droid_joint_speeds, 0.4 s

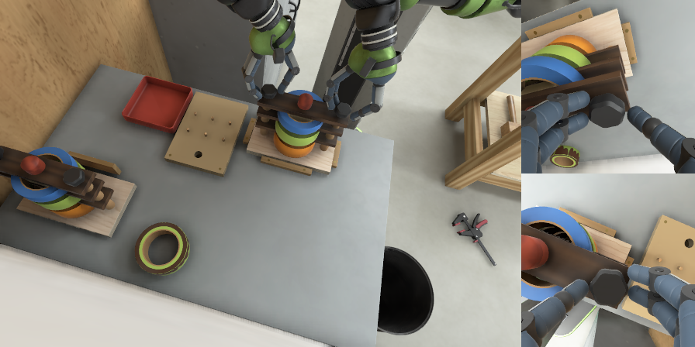R joints -11 -4 106 42 -110 59, 426 -68 1012, 21 19 -96, 74 -68 3, 37, tips 0 -28 145, 12 27 146, -12 27 147. L joints -41 -14 115 -42 -111 -58, 368 94 1013, 28 -4 -96, 5 100 -3, 36, tips 0 27 145, 12 -26 146, -12 -26 147. Torso joints 832. Base. Camera 820 149 1521, -38 -20 -91, -58 82 6

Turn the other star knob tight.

[0.01, 0.01, -0.02, 0.00, 0.00, -0.01, 0.73, 0.000, 0.008, 0.000, 0.000, -0.010, 0.000, 0.000, -0.013, -0.002, 0.01, 0.01, -0.01, 0.00, 0.00, -0.01, 0.74, 0.000, -0.008, 0.000, 0.000, 0.010, 0.000, 0.000, 0.008, 0.000, 0.000, 0.000, 0.000, 0.000]
